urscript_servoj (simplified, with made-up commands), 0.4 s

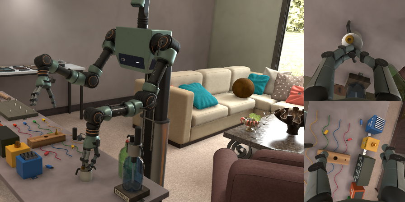R joints 32 -2 87 20 -108 -11, 592 -138 265, 16 37 -91, 91 30 28, 126, tips 0 -75 146, 12 74 147, -12 74 147. L joints 25 3 66 1 -86 14, 564 271 70, 8 4 -100, -96 -26 -9, 5, tips 0 10 144, 12 -9 145, -12 -15 145. Torso joints 917. Base. Camera 1236 1315 720, -68 -68 -26, -72 69 7
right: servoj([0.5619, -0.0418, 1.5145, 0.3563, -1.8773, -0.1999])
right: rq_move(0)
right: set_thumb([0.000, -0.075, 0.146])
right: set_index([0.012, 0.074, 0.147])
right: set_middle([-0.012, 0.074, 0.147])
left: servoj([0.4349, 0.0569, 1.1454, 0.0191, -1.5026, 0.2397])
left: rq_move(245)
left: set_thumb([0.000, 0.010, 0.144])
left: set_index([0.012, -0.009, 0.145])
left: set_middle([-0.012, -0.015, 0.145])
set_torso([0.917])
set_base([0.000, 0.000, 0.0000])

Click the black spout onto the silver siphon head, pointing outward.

right: servoj([0.5637, -0.0424, 1.5177, 0.3559, -1.8819, -0.1981])
left: servoj([0.4304, 0.0582, 1.1646, 0.0234, -1.5315, 0.2388])
left: rq_move(255)
left: set_thumb([0.000, -0.015, 0.130])
left: set_index([0.012, 0.010, 0.136])
left: set_middle([-0.012, 0.007, 0.137])
set_torso([0.916])
set_base([0.000, 0.000, 0.0001])
